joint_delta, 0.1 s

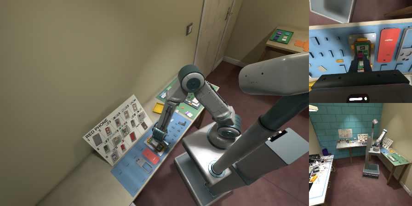R joints -43 34 28 129 -62 24 99, 240 367 48, 14 7 -99, -42 91 0, 15. Torso joints 531. Base. Camera -121 480 985, 58 -21 -79, -43 -90 -8

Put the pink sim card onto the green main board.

R484508481503477486524498 B500500500
